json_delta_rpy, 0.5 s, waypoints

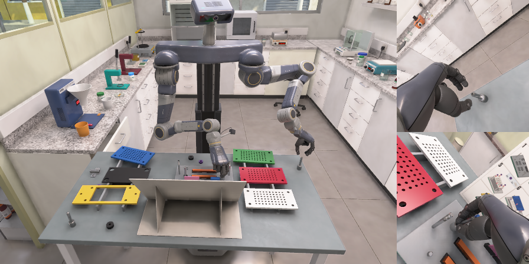R 373 69 61, 5 1 -100, 94 34 5, 0, tips 16 42 124, 24 55 125, 6 57 126, -10 43 56, -22 41 51. L 257 482 101, 0 0 -100, 0 -100 0, 26, tips 15 -26 124, 23 -67 125, 6 -67 125, -10 -40 66, -21 -39 60. Base. Camera 1283 -4 854, -85 -4 -52, -3 100 -2

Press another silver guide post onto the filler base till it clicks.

{"right": {"position": {"x": 0.2, "y": 0.2, "z": -16.6}, "rotation": {"roll": 0.1, "pitch": 0.0, "yaw": 0.0}, "thumb": {"thumb_x": 0.5, "thumb_y": 13.8, "thumb_z": -5.1}, "index": {"index_x": -1.7, "index_y": -5.5, "index_z": -2.1}, "middle": {"middle_x": -0.2, "middle_y": -7.4, "middle_z": -3.3}, "ring": {"ring_x": -0.2, "ring_y": 0.3, "ring_z": -0.2}, "little": {"little_x": 0.4, "little_y": 0.0, "little_z": 0.0}}, "left": {"position": {"x": -0.7, "y": 0.2, "z": 0.2}, "thumb": {"thumb_x": 0.1, "thumb_y": 0.1, "thumb_z": 0.0}, "index": {"index_x": 0.0, "index_y": -0.1, "index_z": 0.0}, "middle": {"middle_x": 0.0, "middle_y": -0.1, "middle_z": 0.0}, "ring": {"ring_x": 0.0, "ring_y": 0.0, "ring_z": -0.4}, "little": {"little_x": 0.4, "little_y": -0.5, "little_z": -0.4}}}
